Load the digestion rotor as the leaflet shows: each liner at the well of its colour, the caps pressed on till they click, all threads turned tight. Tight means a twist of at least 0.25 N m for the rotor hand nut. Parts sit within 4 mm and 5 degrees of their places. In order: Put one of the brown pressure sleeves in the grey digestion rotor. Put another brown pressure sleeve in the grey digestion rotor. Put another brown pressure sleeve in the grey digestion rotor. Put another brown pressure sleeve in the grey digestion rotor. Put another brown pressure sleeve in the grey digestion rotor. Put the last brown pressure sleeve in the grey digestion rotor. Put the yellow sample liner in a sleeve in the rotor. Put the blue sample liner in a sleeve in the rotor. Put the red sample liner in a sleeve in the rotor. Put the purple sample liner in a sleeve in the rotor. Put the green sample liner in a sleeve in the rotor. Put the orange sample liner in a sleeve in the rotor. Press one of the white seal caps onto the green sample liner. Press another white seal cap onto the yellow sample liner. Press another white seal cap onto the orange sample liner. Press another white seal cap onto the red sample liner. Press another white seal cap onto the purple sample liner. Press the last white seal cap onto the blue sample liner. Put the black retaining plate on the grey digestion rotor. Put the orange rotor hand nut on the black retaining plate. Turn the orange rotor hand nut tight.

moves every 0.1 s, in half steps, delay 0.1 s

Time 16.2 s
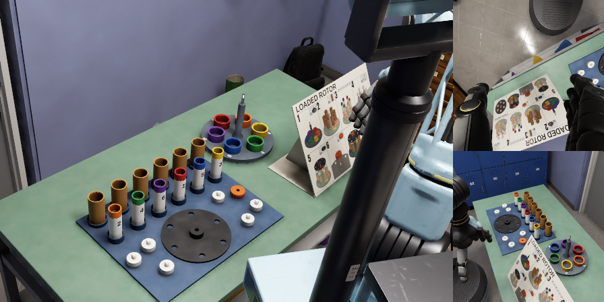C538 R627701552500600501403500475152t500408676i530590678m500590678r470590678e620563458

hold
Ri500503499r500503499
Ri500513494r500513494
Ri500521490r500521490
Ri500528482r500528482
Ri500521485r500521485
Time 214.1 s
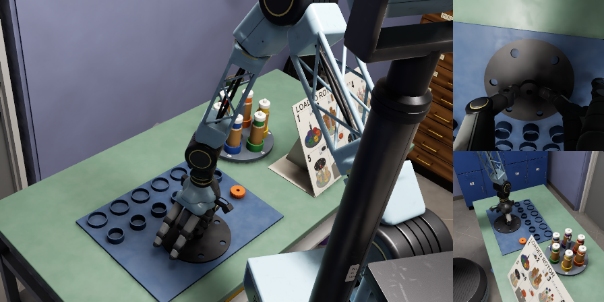C538 R504776510500600500434500424032t500473675i530619662m500528678r470619662e540598494

R500468500i500492506m500460482r500492506
R502442502t500525490i500492505r500492505
R503420512i500492505r500492505
R507410533500496500500i500492505r500492505
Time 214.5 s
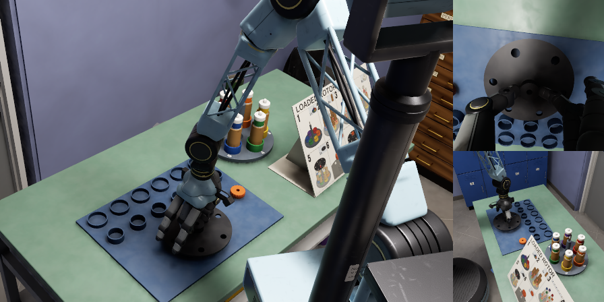C538 R504768510500600500434500425032t500473675i530609669m500528678r470609669e544594493

R510414557498494500500i500492505r500492505
R514428580498490500500i500492505r500492505
R517440594498488500500
R518450600500486500500
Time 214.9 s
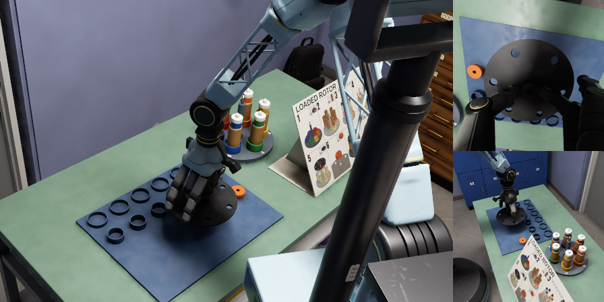C538 R506751523500600500439500421032t500473675i530600674m500528678r470600674e561586492

R518454602500484500500
R518456602500484502500
R520456602500484502500
R520456602500484500500
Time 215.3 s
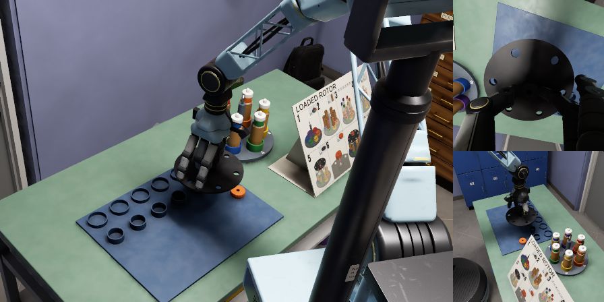C538 R510741544500600499448499414032t500473675i530598675m500528678r470598676e573588497

R518456600500484500500
R516456602500484500500
R518456602500484500500
R518456602502484500500
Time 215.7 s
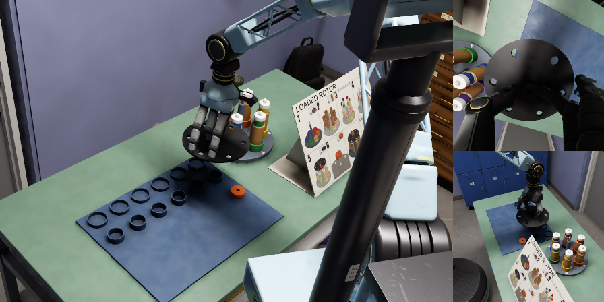C538 R514732566500600499459499409032t500473675i530598675m500528678r470598676e581593503

R518456600502484500500
R518456600502484500500
R518456600500484500500
R518456602500484500500
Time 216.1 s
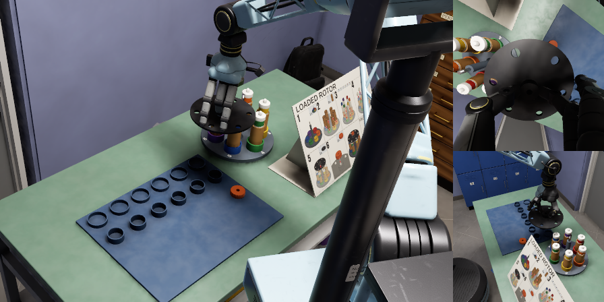C538 R517723587500600499471499404032t500473675i530598675m500528678r470598676e585600509

R518456602502484500500
R518456602502486500500
R516458600502488500500
R515472594502490500500
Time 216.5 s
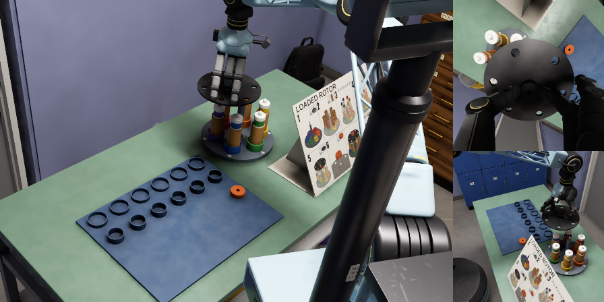C538 R521713609500600498482498402032t500473675i530598675m500528678r470598676e584611517

R515484588502494500500
R511508567
R506536537502498498500
R503548512
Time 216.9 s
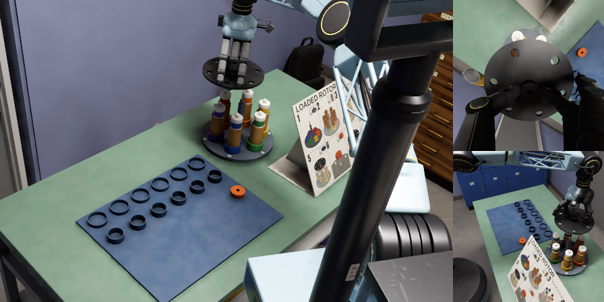C538 R524713625499600498486498401032t500473675i530598675m500528678r470598676e577627524

R500536502
R500520498
R498512498
R500506500
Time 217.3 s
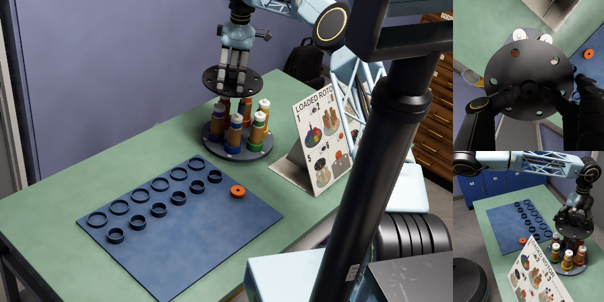C538 R524720626500600499486499401032t500473675i530598675m500528678r470598676e576631526

hold
hold
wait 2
R502498498
R514504497
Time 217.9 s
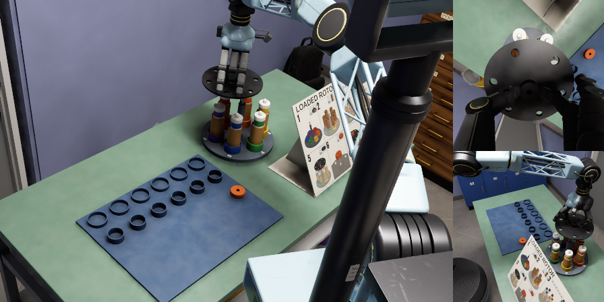C538 R524721626500600499486499401032t500473675i530598675m500528678r470598676e576632526

R531510495500498502500
R543518494500496502500
R547522495500496502500
R533524495
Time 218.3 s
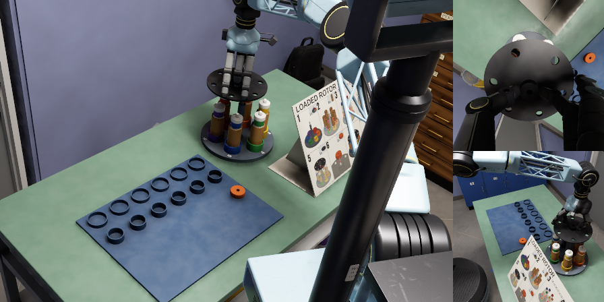C538 R529723625500600499488499401032t500473675i530598675m500528678r470598676e581630525

R520522498
R508520499498498500500
R502520500
R500520500500500500500
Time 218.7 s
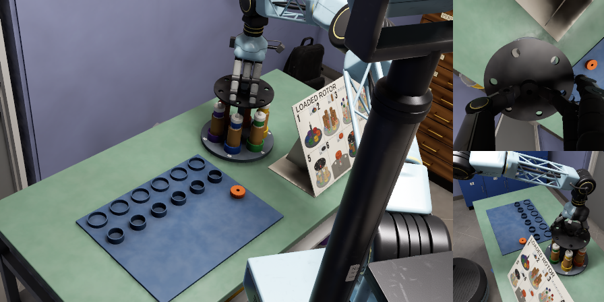C538 R534728625499600498489498401032t500473675i530598675m500528678r470598676e585630526

R500522498
R500524498
R500528500
R500530500
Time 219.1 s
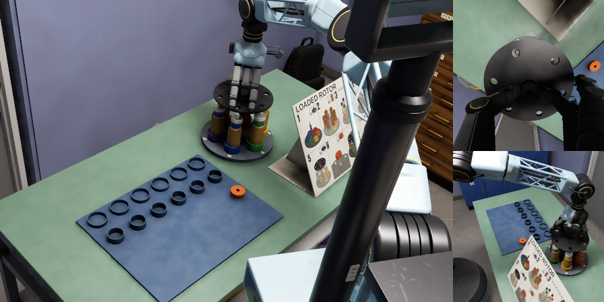C538 R534733625499600498489498401032t500473675i530598675m500528678r470598676e585633527

R500530500
R500524500
R500516500
hold
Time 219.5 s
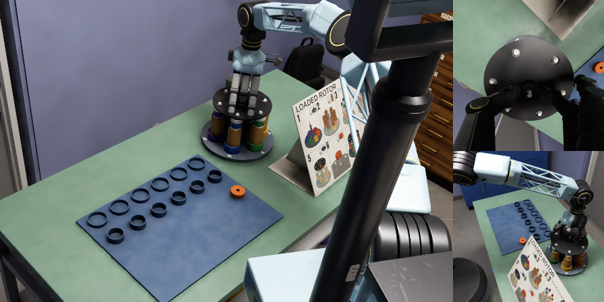C538 R534740625499600498489498401032t500473675i530598675m500528677r470598676e585636528

hold
Rt500513496m500478493
Rt500499500m500499500
Rm500501500
R500506498t500499500
R500494498t500499500
R500476498m500500499
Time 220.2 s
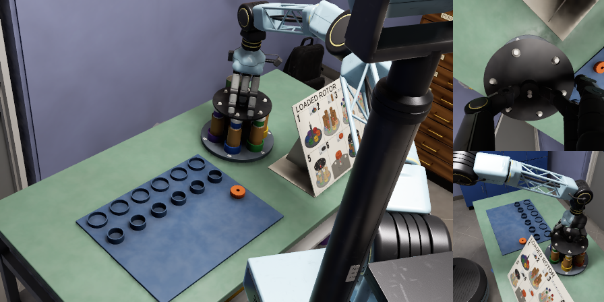C538 R534740625499600499489499401036t500472675i530598675m500531678r470598676e585635528

R501446492t500495500i500502499m500504500r500502499
R500426480500504500500t500489500i500514492m500509500r500514492e516450481
R499438448500512500500t500487500i500516491m500511500r500516491
R500464416500518500500t500486500i500514491m500512500r500514491
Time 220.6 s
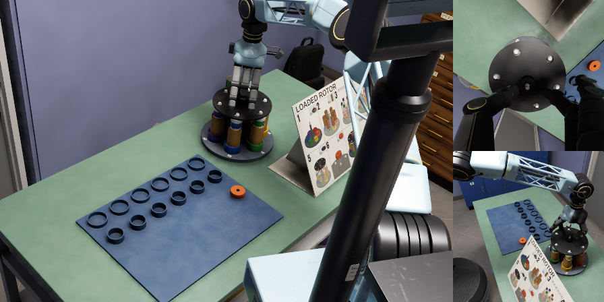C538 R534730623499600499488499401043t500467675i530601674m500534678r470601674e586629525

R500490398500524500500t500489500i500508494m500509500r500509493
R499508391500530500500i500505496r500506495
R497522389498532500500i500506495r500507494
R497526389498532500500i500513489r500506495
